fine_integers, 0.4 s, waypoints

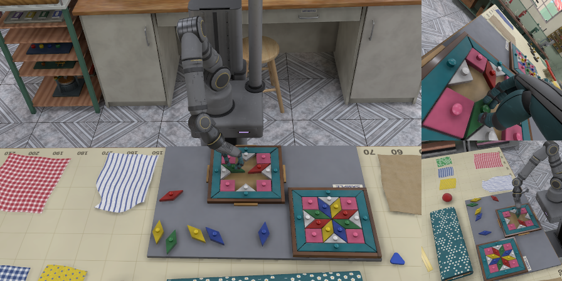R 385 77 44, 0 0 -100, 29 96 0, 16, tips 12 25 105, 20 53 106, 5 54 105. Base. Camera 1477 152 1270, -70 -9 -71, -6 100 -7
38513,7697,4360,4532,31069,-20,1624,1208,2469,10482,2021,5349,10587,529,5358,10543,0,0,0

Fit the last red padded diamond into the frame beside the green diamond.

40270,4783,6840,5816,30828,-51,1815,1275,2432,10477,2022,5432,10580,529,5464,10548,1,-4,-2
